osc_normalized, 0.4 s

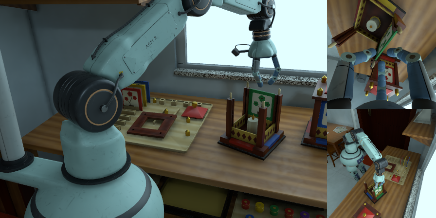R 564 -332 219, -11 -12 -99, 94 -34 -6, 27, tips 0 -22 147, 19 11 147, -19 11 146. Base. Camera -539 -408 660, 82 35 -45, 36 -93 -6

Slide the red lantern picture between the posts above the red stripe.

[0.069, 0.579, 0.031, -0.066, 0.000, 0.106, 0.61, 0.000, 0.000, 0.000, 0.000, 0.000, 0.000, 0.000, 0.000, 0.000, 0.000, 0.000, 0.000]
